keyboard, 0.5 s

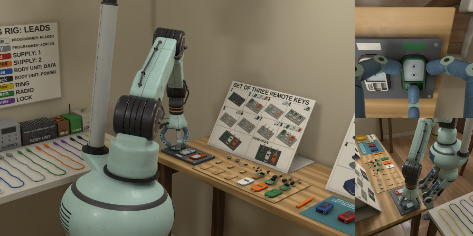R 5 755 2004, 0 100 0, -22 0 97, 40, tips 0 -28 132, 24 14 133, -25 14 133. Base. Camera 770, 0 30 95, 100 -2 0

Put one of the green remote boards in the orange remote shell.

> d34 r33 s14
